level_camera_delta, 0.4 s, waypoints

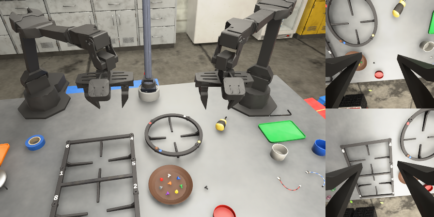R -157 411 522, -1 100 3, 100 1 9, 66. L 163 408 514, -1 100 -1, 100 1 -1, 66. Camera 620, 0 63 78, 100 0 0

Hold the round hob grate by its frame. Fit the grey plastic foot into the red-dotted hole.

R505504497499502498476 L499507500500501500477
